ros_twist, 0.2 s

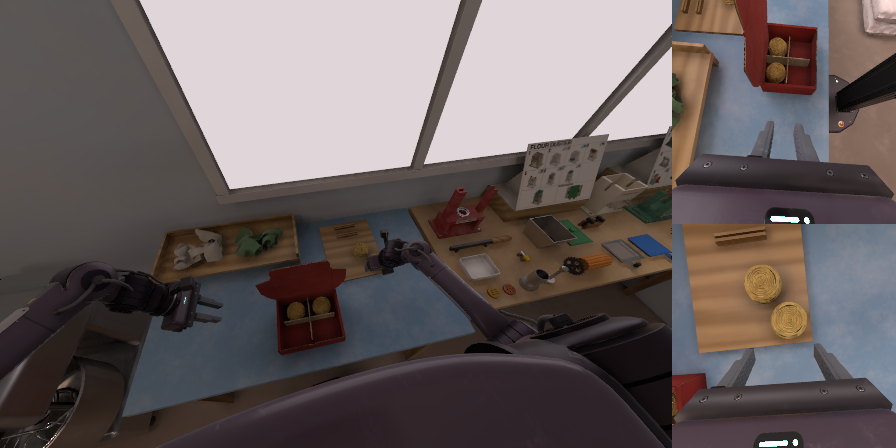R 496 -298 88, 31 -2 -95, -8 -100 0, 84. L 422 241 224, -4 -50 -87, -100 9 0, 28. Base. Head -16 50. Camera 129 -21 862, 61 -18 -77, -27 -96 0

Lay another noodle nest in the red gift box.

right_twist: {linear: {x: 0.174, y: -0.051, z: -0.025}, angular: {x: 0.00, y: 0.00, z: 0.00}}
right_gripper: {position: 0.084}
left_twist: {linear: {x: 0.000, y: 0.000, z: 0.000}, angular: {x: 0.00, y: 0.00, z: 0.00}}
left_gripper: {position: 0.028}
cmd_vel: {linear: {x: 0.000, y: 0.000}, angular: {z: 0.00}}
head: {pan: 0.00, tilt: 0.00}
